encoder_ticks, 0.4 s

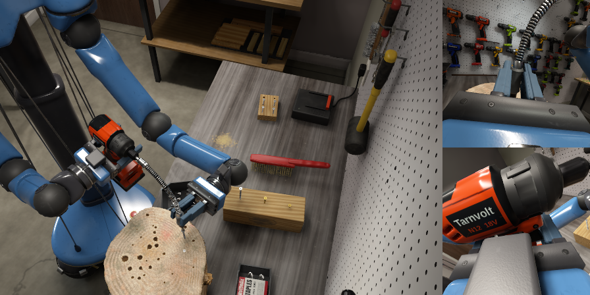R joints -25 46 82 90 -90 -31, 491 224 450, -42 91 1, 85 40 -34, 66. L joints 26 40 63 105 -88 102, 690 278 345, 41 -87 27, -90 -43 -1, 21. Torso joints 738. Base. Camera 1134 203 1214, -55 24 -80, 42 91 -2
1761,2576,2984,3074,1030,1692,66,2348,2506,2762,3246,1050,3212,21,738,0,0,2048

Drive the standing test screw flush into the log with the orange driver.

1762,2578,2972,3072,1028,1697,56,2348,2508,2743,3241,1042,3202,0,738,0,0,2048
